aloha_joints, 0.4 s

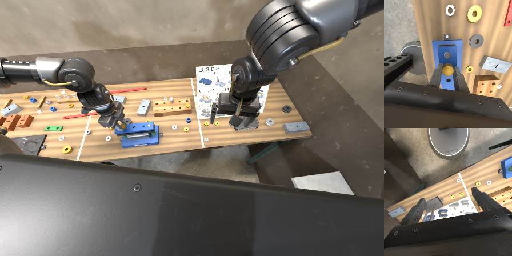R joints 121 11 -113 131 -58 13 -152, 374 -96 298, 0 0 -100, 0 100 0, 110. L joints 97 59 -118 125 -70 -10 62, 388 380 148, 0 1 -100, 100 -3 0, 26. Torso joints 872. Base. Camera 115 8 700, 48 6 -88, 12 -99 0
[1.691, 1.028, -2.068, 2.184, -1.217, -0.174, 1.085, 0.24, 2.118, 0.197, -1.965, 2.290, -1.016, 0.233, -2.661, 1.00, 0.872, 0.000, 0.000, 0.000]

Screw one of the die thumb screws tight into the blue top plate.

[1.708, 1.026, -2.095, 2.194, -1.196, -0.183, 0.230, 0.00, 2.119, 0.197, -1.965, 2.291, -1.016, 0.233, -2.660, 1.00, 0.872, 0.000, 0.000, 0.000]
